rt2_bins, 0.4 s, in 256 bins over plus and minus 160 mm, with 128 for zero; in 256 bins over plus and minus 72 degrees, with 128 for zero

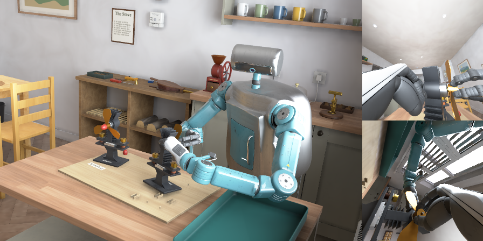R 512 102 180, 94 33 1, -30 84 45, 14, tips 14 29 124, 24 56 124, 4 61 125. L 583 136 186, 3 -93 -38, -59 29 -76, 0, tips 21 -44 80, 15 -60 128, 6 -43 74. Base. Camera 1107 1401 707, -40 -87 -29, -92 40 7

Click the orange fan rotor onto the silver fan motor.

0 128 128 128 128 128 128 253 128 128 128 128 128 129 128 128 128 128 128 128 128 128 128 255 128 128 128 129 134 126 128 128 128 128 128 128
